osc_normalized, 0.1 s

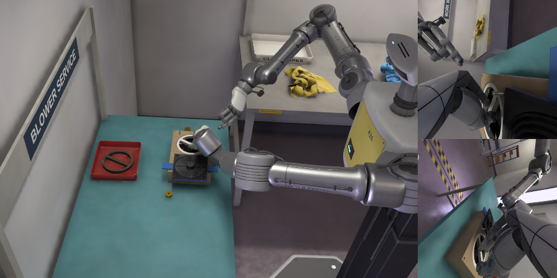R 529 -366 134, 64 2 -77, 2 100 4, 32, tips 13 17 134, 16 85 135, 7 47 80, -11 44 71. L 636 -301 64, 55 -38 -74, 53 85 -4, 1, tips 16 -37 134, 17 -61 136, 7 -49 68, -11 -46 60. Base. Camera 637 936 1162, -4 -76 -65, -100 0 6

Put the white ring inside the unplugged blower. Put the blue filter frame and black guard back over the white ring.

[0.000, 0.000, 0.000, 0.000, 0.000, 0.000, 0.37, 0.000, 0.000, 0.000, 0.000, 0.000, 0.000, 0.000, 0.000, 0.000, 0.000, 0.000, 0.000, 0.000, 0.001, 0.003, 0.001, 0.001, 0.026, 0.98, 0.000, 0.016, 0.003, -0.002, -0.017, 0.005, 0.000, 0.000, 0.000, 0.000, 0.000, 0.000, 0.000, 0.000, 0.000]
